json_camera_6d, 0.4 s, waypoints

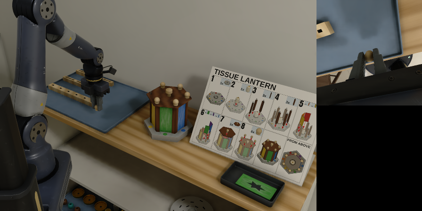R -248 4 1450, -1 84 54, 82 31 -48, 19. Base. Camera 842, 1 -85 -53
{"arm": {"position": [-0.248, 0.004, 1.450], "rotation": [0.570, -0.438, 0.695, 0.822, 0.310, -0.478], "gripper": 0.019}, "base": [0.000, 0.000, 0.000]}

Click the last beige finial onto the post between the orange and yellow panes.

{"arm": {"position": [-0.123, -0.076, 1.378], "rotation": [0.570, -0.438, 0.696, 0.822, 0.301, -0.484], "gripper": 0.000}, "base": [0.000, 0.000, 0.000]}
